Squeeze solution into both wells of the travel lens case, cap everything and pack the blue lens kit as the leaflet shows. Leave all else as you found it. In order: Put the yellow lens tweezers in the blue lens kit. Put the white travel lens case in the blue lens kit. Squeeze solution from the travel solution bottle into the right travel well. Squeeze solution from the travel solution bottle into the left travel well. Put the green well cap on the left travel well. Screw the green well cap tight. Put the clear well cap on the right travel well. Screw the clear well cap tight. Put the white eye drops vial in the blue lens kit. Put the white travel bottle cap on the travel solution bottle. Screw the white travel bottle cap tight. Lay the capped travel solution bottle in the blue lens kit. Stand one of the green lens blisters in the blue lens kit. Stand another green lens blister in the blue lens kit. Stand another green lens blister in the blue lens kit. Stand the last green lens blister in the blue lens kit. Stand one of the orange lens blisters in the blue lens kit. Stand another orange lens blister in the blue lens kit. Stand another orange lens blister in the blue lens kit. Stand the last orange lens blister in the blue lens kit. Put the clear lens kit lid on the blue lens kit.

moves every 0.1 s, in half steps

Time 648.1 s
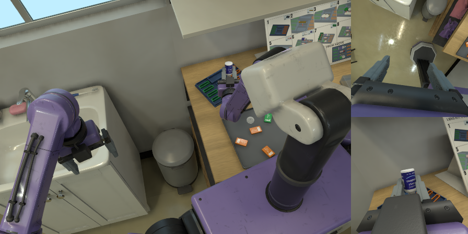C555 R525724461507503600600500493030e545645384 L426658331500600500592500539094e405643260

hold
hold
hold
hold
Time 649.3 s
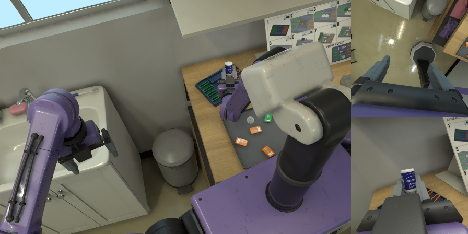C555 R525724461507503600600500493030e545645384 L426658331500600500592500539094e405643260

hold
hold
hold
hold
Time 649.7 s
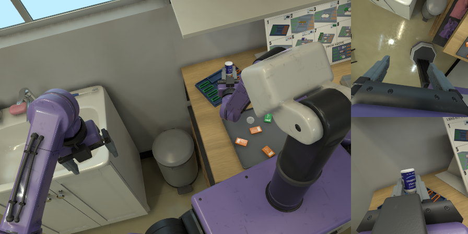C555 R525724461507503600600500493030e545645384 L426658331500600500592500539094e405643260

hold
hold
hold
hold
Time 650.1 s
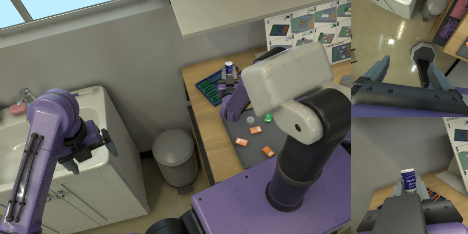C555 R525724461507503600600500493030e545645384 L426658331500600500592500539094e405643260

hold
hold
hold
hold
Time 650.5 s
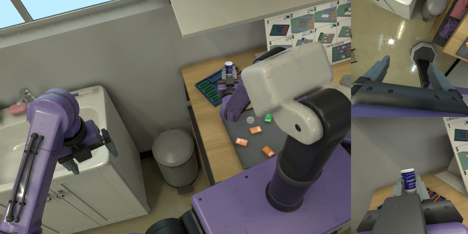C555 R525724461507503600600500493030e545645384 L426658331500600500592500539094e405643260

hold
hold
hold
hold
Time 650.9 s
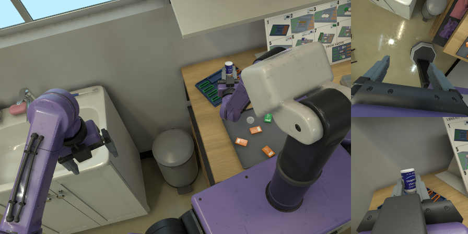C555 R525724461507503600600500493030e545645384 L426658331500600500592500539094e405643260

hold
hold
hold
hold
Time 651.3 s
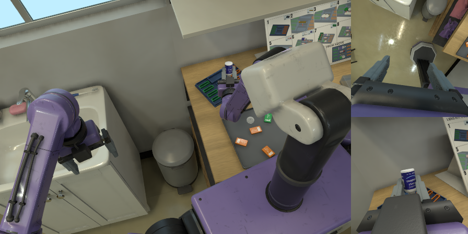C555 R525724461507503600600500493030e545645384 L426658331500600500592500539094e405643260

hold
hold
hold
hold
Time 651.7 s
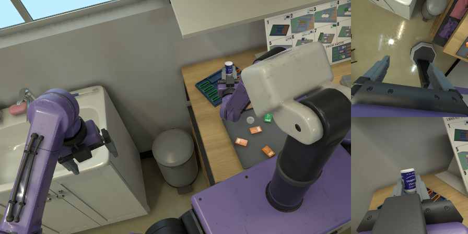C555 R525724461507503600600500493030e545645384 L426658331500600500592500539094e405643260

hold
hold
hold
hold
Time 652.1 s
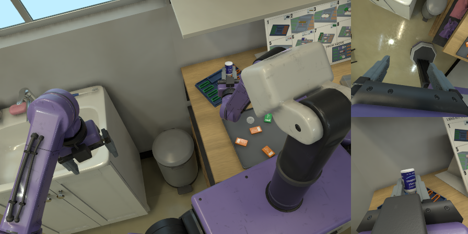C555 R525724461507503600600500493030e545645384 L426658331500600500592500539094e405643260

hold
hold
hold
hold
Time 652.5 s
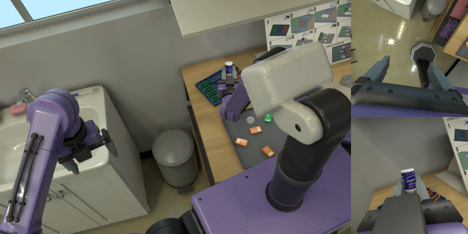C555 R525724461507503600600500493030e545645384 L426658331500600500592500539094e405643260

hold
hold
hold
hold
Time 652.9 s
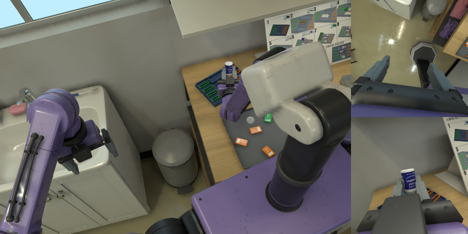C555 R525724461507503600600500493030e545645384 L426658331500600500592500539094e405643260

hold
hold
hold
hold
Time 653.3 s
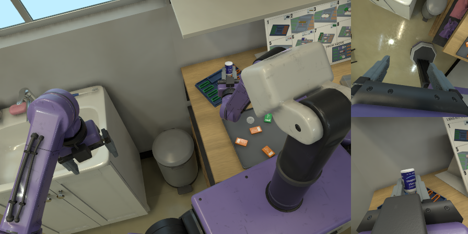C555 R525724461507503600600500493030e545645384 L426658331500600500592500539094e405643260

hold
hold
hold
hold
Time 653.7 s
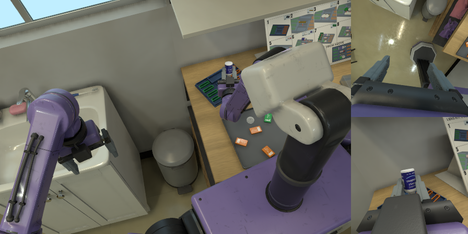C555 R525724461507503600600500493030e545645384 L426658331500600500592500539094e405643260

hold
hold
hold
hold
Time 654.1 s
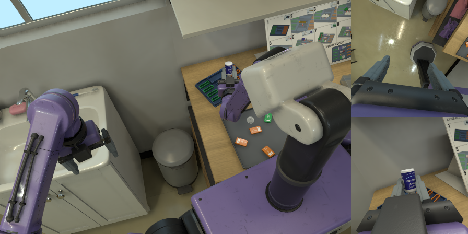C555 R525724461507503600600500493030e545645384 L426658331500600500592500539094e405643260

hold
hold
hold
hold
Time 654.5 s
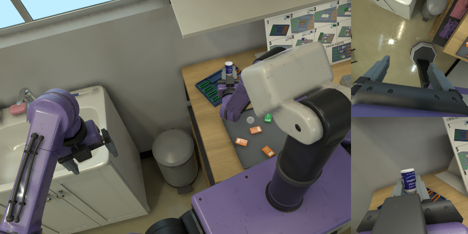C555 R525724461507503600600500493030e545645384 L426658331500600500592500539094e405643260

hold
hold
hold
hold
